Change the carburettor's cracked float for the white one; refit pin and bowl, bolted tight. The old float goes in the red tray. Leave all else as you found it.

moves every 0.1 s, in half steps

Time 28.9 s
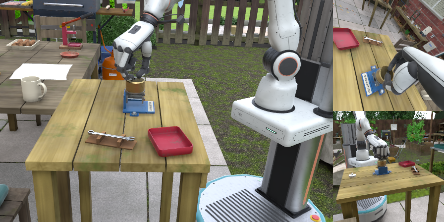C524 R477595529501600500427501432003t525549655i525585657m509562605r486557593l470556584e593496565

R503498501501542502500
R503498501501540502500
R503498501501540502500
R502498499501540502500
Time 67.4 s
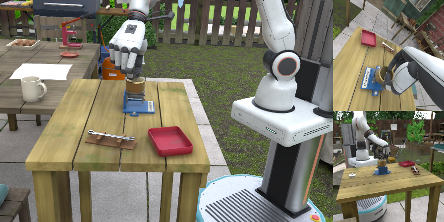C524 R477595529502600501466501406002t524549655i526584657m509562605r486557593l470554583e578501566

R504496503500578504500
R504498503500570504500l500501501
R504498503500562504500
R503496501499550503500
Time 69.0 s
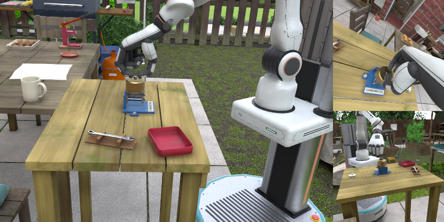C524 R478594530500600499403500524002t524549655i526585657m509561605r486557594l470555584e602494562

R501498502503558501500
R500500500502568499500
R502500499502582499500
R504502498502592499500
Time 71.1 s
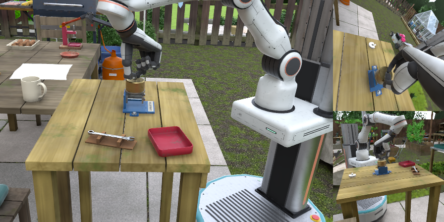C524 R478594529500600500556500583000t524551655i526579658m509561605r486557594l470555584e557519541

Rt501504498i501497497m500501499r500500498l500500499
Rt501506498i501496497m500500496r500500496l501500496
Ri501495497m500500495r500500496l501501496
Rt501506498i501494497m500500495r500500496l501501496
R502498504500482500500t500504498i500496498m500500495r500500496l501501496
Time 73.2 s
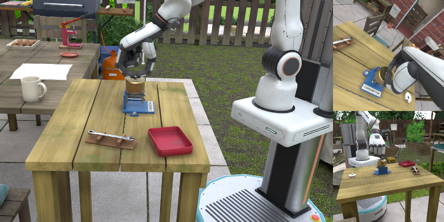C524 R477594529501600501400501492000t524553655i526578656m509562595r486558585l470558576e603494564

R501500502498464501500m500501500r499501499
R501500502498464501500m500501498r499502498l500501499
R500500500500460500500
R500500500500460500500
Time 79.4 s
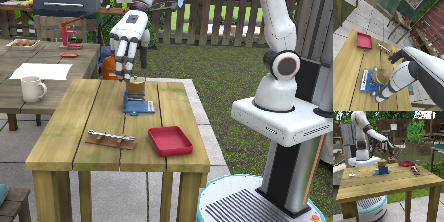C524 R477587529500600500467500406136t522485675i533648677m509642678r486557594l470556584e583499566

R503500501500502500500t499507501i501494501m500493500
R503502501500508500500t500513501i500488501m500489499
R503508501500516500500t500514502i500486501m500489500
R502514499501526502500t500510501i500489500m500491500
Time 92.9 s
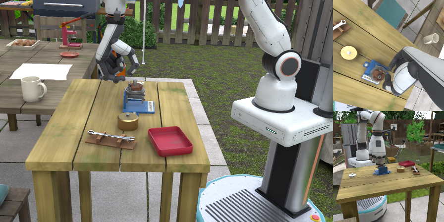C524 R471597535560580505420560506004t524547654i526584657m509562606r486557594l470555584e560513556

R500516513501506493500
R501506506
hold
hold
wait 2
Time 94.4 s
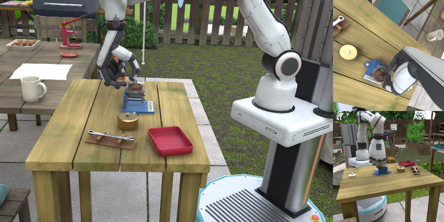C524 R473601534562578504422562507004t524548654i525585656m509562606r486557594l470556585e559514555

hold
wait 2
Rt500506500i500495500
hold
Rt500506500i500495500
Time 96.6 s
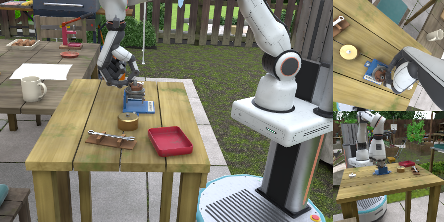C524 R473601534562578504422562507000t524555654i526576657m510562592r486558582l470558574e559514555

Rm500502498r499502498
hold
R502500504
R501500506m500500499r500502499l500501499
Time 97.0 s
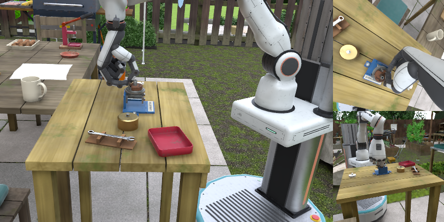C524 R473601534562578504421562507000t524555655i526576657m510564590r486560580l469559573e559514555

R501498506
R502498504
hold
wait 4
R504498498
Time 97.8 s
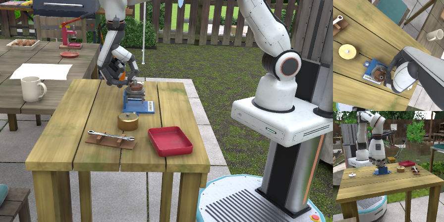C524 R473601535562578504422562507000t524555655i526576657m510564589r486561580l469560572e559514556

hold
hold
hold
R501498502
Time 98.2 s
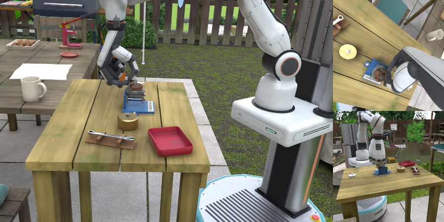C524 R473601534562578504422562507000t524555655i526576657m510564589r486561580l469560572e559513556

R502498504
R501498506
R502498508
R501498511
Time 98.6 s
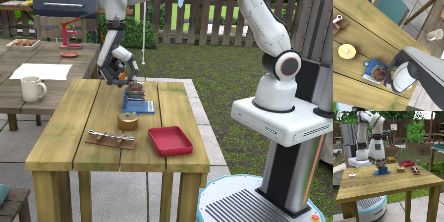C524 R473601535562578504422562507000t524555655i526576657m510564589r486561580l469560572e559513556

R502498512
R502498517
R500498518
R500498518
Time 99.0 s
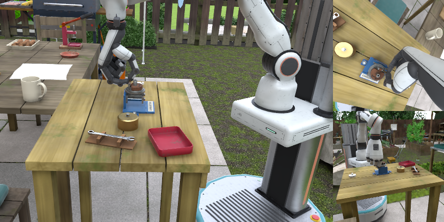C524 R473601539562578504422562507000t524555655i526576657m510564589r486561580l469560572e559513557

R501498515
hold
hold
hold
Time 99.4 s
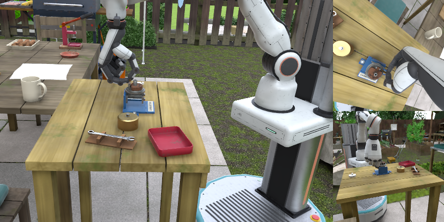C524 R472601540562578504422562507000t524555655i526576657m510564589r486561580l469560572e559513558

R500498513500502500500t501506496i501494497
R501498529500504504500i501495497
R510498549501510515500t501505497
R521498561500518527500i501496498
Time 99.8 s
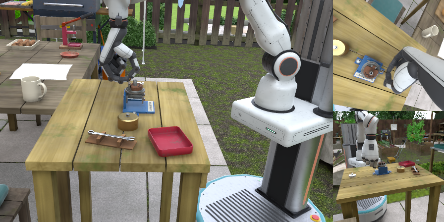C524 R473601546558581502419558510000t524555655i526576657m510564589r486561580l469560572e563510560

R534508557502522535500
R545520544504524538500t501504497i501497498
R557530536505526540500
R562534533508528541500m500500501l501499501
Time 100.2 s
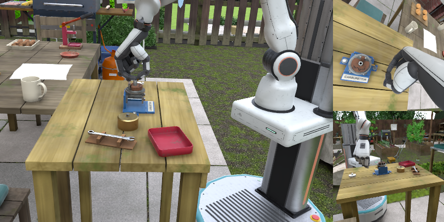C524 R480606556534594495410534527000t524555654i527576657m510564589r486561580l469560572e586498564

R559534528509524538500t500504498i500497499r500500501
R551530521510520533500
R543528518509516527500
R537530515508514523500t501504498m500500501
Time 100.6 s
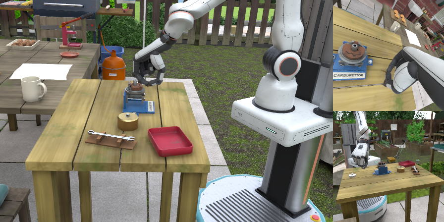C524 R490613562509600497410509543000t524555654i526576657m510564590r486561581l469559573e605494566

R526536511507510517500
R516536505505506509500
R505524502
R503510501
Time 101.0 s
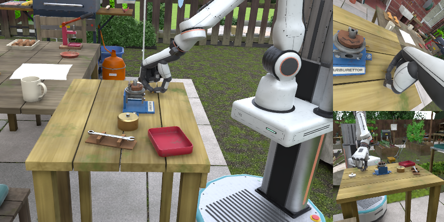C524 R493620563500600500412500547000t524555654i526576657m510564591r486561581l469559573e606494566

R503504501
hold
hold
hold
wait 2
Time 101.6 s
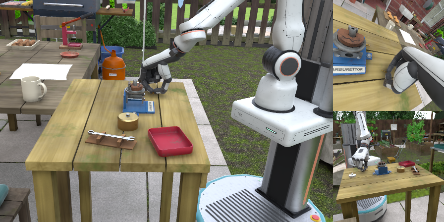C524 R494621563501600500412501547000t524555654i526576657m510564591r486561581l469559573e606494566

R498500501
hold
hold
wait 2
R500500500
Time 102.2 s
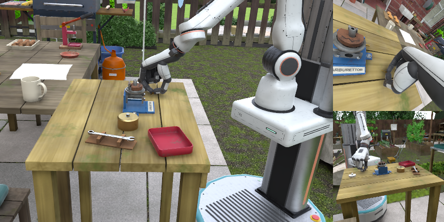C524 R493621564501600500412501547000t524555654i526576657m510564591r486561581l469559573e605494565

R500502500
R501504502
R501504502
R500504500
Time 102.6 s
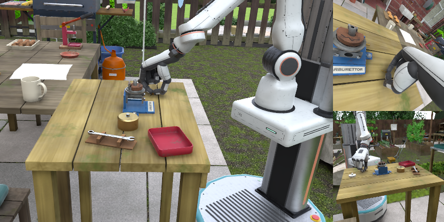C524 R493622564501600500412501547000t524555654i526576657m510564591r486561581l469559573e605494565

R502504499
R502504499
R500498500
R501498502
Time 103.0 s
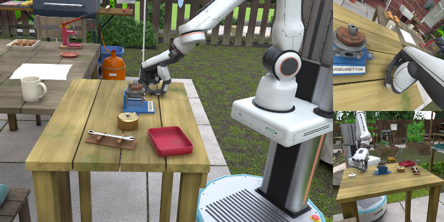C524 R493622563501600500412501547000t524555654i526576657m510564591r486561581l469559573e604494565

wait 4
Rl500500501
Rt500502499i500499499
Rt500499500i500501500l500500499
Rl500500499
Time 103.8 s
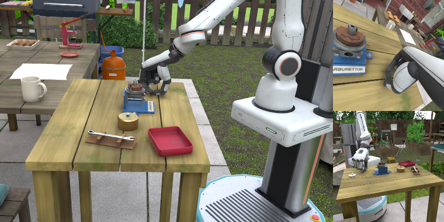C524 R493622564501600500412501547000t524555654i526576657m510564591r486561581l469559573e604494565

Rt500498500i500502500
Rt500497500i500503500
Rt500495500i499506500m500499503r500499502l501500502
Rt500492500i498509500m500499507r500501505l501498505
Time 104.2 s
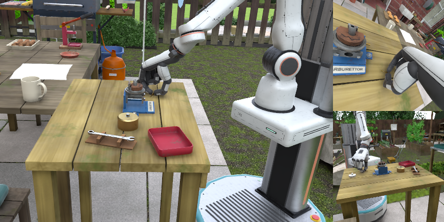C524 R493622564501600500412501547000t524551654i526580657m510563592r486561581l468559573e604494565

Rt501494500i499508500m499498510r500497508l501499504
Rt500497500m499497506r500499505l501498507
Ri500501500m500498505l500500504
Rm500500503r500498505l500500504
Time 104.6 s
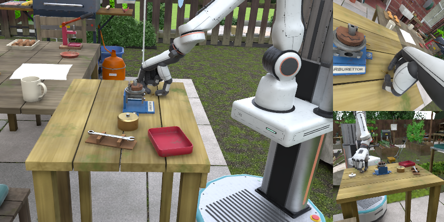C524 R493622564501600500412501547007t524546654i525588657m509560601r486559588l469557580e604494565

Rm500501503l500500502
Rm500501502r500498505l501500502
Rm500501502l501499502
R502494499m500501502
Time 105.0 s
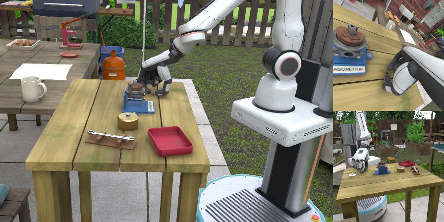C524 R493622564501600500412501547007t524546654i525588657m509561604r486557594l469557583e604494565

R502484499
R500464500l500499501
R500444500
R501434502
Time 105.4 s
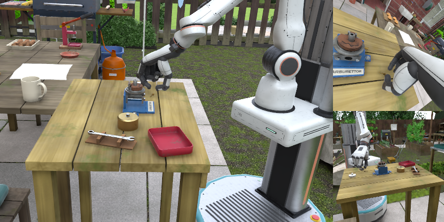C524 R493615564500600500412500547007t524546654i525588657m509562605r486557594l469555584e609493566

R500430500500500500500l501500500
R502442499
R502462499
R500482500
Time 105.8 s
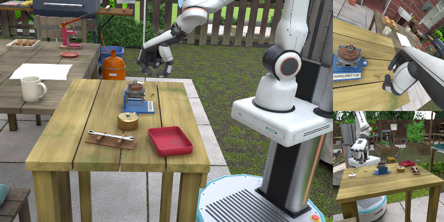C524 R494603564500600500412500547007t524546654i525588657m509562605r486557594l470555584e616493567

hold
hold
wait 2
Ri500500501
Rt501495506i499507508m499501506
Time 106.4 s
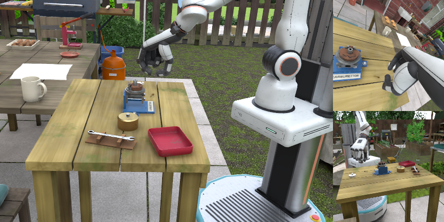C524 R493602564500600500412500547008t524546655i525588658m509562605r486557594l470555584e616493567

Rt500477519i498526519m498505531
Rt501456522i501546520m497537561
Rt498452514i509549510m498569562
Rt499465503i508531500m501579538
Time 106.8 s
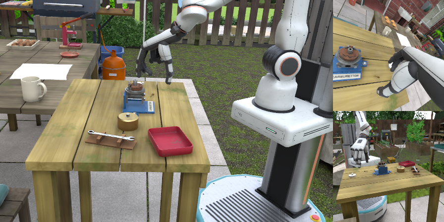C524 R493603564500600500412500547089t524504678i526635679m506595667r486557594l470555584e616493567

Rt497482498i507509499m503545513
Rt498491498i503505499m503524500
hold
R500496500t500506501i501495500m500499499
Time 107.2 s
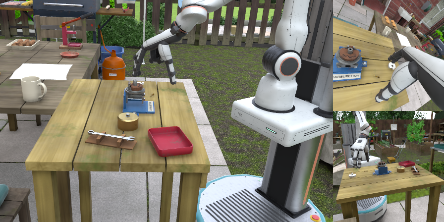C524 R493602564500600500412500547136t521485675i534649677m509648678r486557594l470555584e616493567

R500490496500506500500t500513501i500487501m500489500
R497482490501516502500t500515501i500487500m500487500
R492466480501528502500t500512500i500489500m500488500
R486452469500540500500t500512500i500488500m500488500
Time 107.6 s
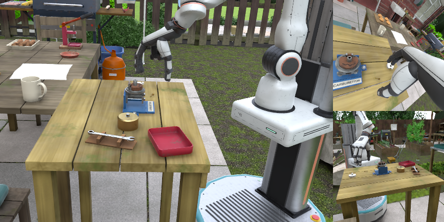C524 R492597561499600500421499561108t522503677i534631678m509633678r486557594l470555584e615493567

R481448458500548500500t500512500i500487500m500488500
R477456451502552499500t500512500i500488500m500488500
R476466445501554497500t500511500i500488500m500488500
R473476440501554497500t500510500i500488500m500488500
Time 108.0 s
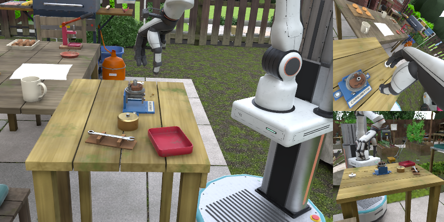C524 R487588550499600501451498587077t522517677i534615678m509617678r486557594l470555584e602494562

R470488434502554499500t500508500i500495500m500495500
R468496429500554500500t500502500i500496500m500495500
R468502426499554498500t500502500m500497500
R471508432499550498500i500497500r500501499
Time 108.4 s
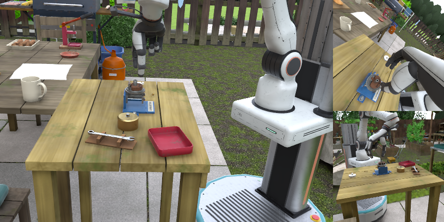C524 R480586535499600503490497600066t522522677i534609678m509610678r486557594l470555584e581502550

R479526450499540498500t500511499i500494500m500494499r500501497l500501497
R488544472499526498500t500502500i500499500m500499500r500501500l500500501
R494548489499512498500t500499500i500502500r500500501l500500501
R499540498
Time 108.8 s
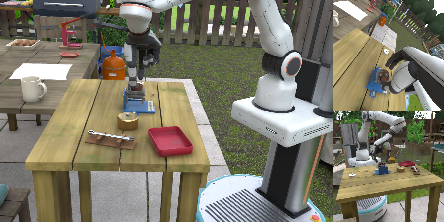C524 R477595529501600503508497600061t521525677i534608678m509608678r486557594l470556585e568510542

R501526502498500501500
R502516504
R501506502
hold
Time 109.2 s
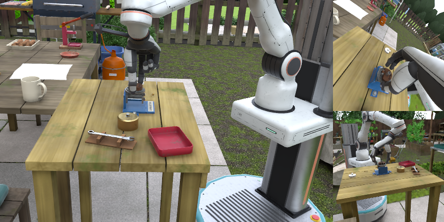C524 R477598529500600503508497600063t521524677i534609678m509609678r486557594l470556585e568511542

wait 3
Rt500503500i500497500m500497500
Rt500505500i500495500m500495500
Ri500495500m500495500
Rt500504500i500495500m500495500
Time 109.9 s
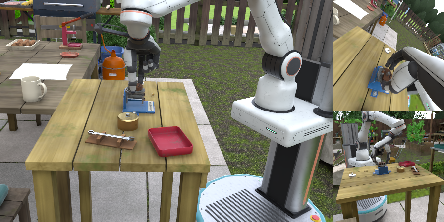C524 R477598529500600503508497600055t522528677i534605678m509604678r486557594l470556585e568511542

Rt500504500i500495500m500495500
Rt500504500i500495500m500495500
Rt500504500i500495500m500495500
Rt500499500i500495500m500499500
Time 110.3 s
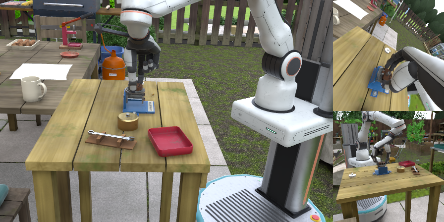C524 R477598529500600503508497600046t522531677i534599678m509599678r486557594l470556585e568511542

Ri500495500m500501500
Rt500503500i500499500m500498500
Rt500509499i500499499m500496499r500500497l500500498
Rt500511498i499498499m500495499r500500496l501501496
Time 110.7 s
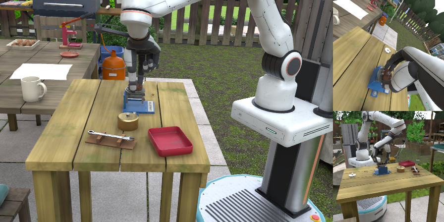C524 R477598529500600503508497600045t522531677i534597678m509599678r486557593l470556584e568511542

Rt500509498r500500496
Rt500509498i499496499m500495498r500500496l501501496
Rr500500496l501501497
Rr500500496l501501497
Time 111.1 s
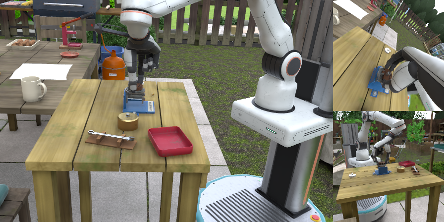C524 R477598529500600503508497600044t521532676i533597678m509599678r486557587l470557579e568511542

Rt501508499m500495499r499501496l500501497
hold
Rr500501496l500501497
hold
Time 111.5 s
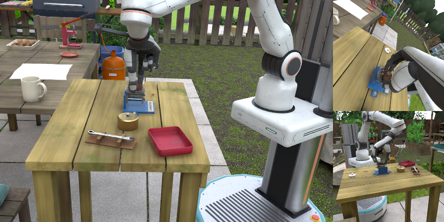C524 R477598529500600503508497600044t522532677i533597678m509598678r486558583l469559575e568511542

Rr500501497l500501497
hold
R503494501r499502498
R503488501
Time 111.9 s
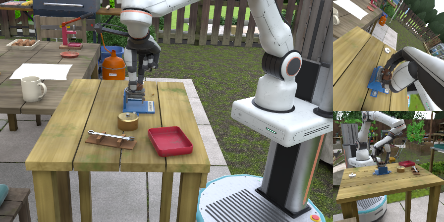C524 R477598529500600503508497600044t522532677i533597678m509598678r486560580l469559573e568511542

R501478502
R502468499
R509458486
R517454471
